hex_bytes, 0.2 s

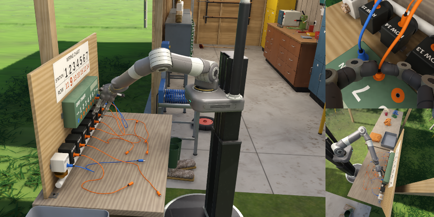R -383 742 1953, -55 57 61, -5 71 -70, 2, tips 0 -14 156, 30 109 168, 0 11 158, -30 109 169. Base. Camera 1005, 1 38 93, 100 -3 0

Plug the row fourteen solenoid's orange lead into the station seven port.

800800800800800800D4E8007A88128008327D780087981980084E7C6800800800
